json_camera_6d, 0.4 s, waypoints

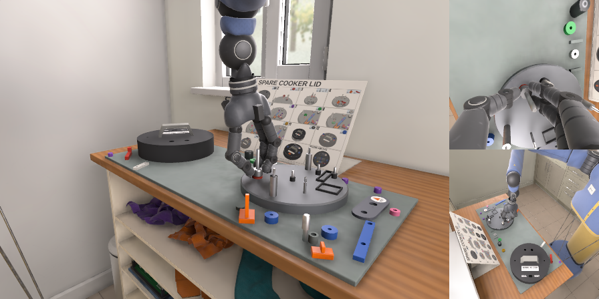R 73 38 660, 17 91 37, 83 -34 45, 14, tips 0 -18 176, 15 17 178, -15 20 179. Base. Camera 278, -1 -96 -27
{"arm": {"position": [0.073, 0.038, 0.660], "rotation": [-0.533, -0.229, 0.815, 0.828, -0.339, 0.446], "gripper": 0.014, "thumb": [0.000, -0.018, 0.176], "index": [0.015, 0.017, 0.178], "middle": [-0.015, 0.020, 0.179]}, "base": [0.000, 0.000, 0.000]}

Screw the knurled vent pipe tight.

{"arm": {"position": [0.077, 0.034, 0.658], "rotation": [-0.884, -0.123, 0.451, 0.457, -0.431, 0.778], "gripper": 0.020, "thumb": [0.000, -0.021, 0.176], "index": [0.015, 0.020, 0.178], "middle": [-0.015, 0.023, 0.178]}, "base": [0.000, 0.001, 0.000]}
